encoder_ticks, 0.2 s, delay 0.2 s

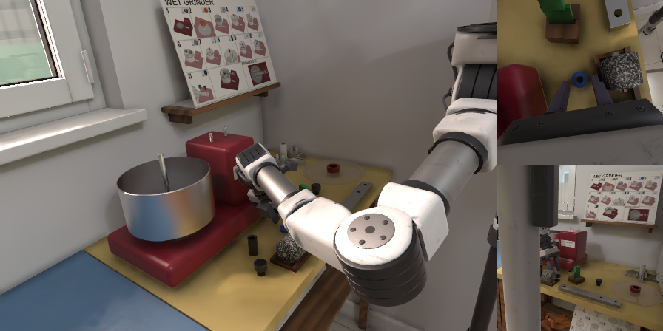R joints -64 70 99 117 90 78 59, 619 -77 33, -16 -41 -90, -93 36 0, 42. Torso joints 645. Base. Camera 447 638 498, 31 -87 -38, -95 -30 -8
1317,2841,3172,3381,3069,2934,2721,42,645,0,0,2048

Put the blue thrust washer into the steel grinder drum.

1325,2828,3194,3374,3092,2916,2718,42,645,0,0,2048
